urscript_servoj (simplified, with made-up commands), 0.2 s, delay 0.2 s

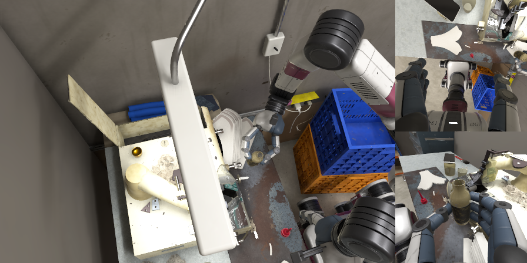R joints 146 22 -39 127 84 -79 -95, 461 -318 188, 56 72 -42, 82 -54 16, 30, tips 0 -25 145, 23 23 146, 0 23 147, -23 23 146. L joints 169 -1 45 91 -14 -73 137, 461 -13 398, 0 0 -100, 0 -100 0, 126, tips 0 76 145, 23 -74 147, 0 -74 147, -23 -74 147. Torso joints 163. Camera 725 9 1106, -11 -44 -89, -97 24 0
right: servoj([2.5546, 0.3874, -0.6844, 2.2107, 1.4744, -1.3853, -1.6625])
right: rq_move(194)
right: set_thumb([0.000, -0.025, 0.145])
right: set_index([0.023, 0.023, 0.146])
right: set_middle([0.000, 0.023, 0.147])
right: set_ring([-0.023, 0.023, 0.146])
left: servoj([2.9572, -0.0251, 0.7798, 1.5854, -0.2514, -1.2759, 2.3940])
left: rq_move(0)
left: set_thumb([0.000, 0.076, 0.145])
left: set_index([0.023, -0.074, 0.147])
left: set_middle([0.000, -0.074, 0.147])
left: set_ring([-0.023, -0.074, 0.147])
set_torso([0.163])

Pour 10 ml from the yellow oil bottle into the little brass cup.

right: servoj([2.4459, 0.4699, -0.6070, 2.3760, 1.4652, -1.3795, -1.8757])
right: rq_move(223)
right: set_thumb([0.000, -0.012, 0.142])
right: set_index([0.023, 0.018, 0.145])
right: set_middle([0.000, 0.016, 0.145])
right: set_ring([-0.023, 0.018, 0.145])
left: servoj([2.9609, -0.0245, 0.7811, 1.5858, -0.2511, -1.2770, 2.3949])
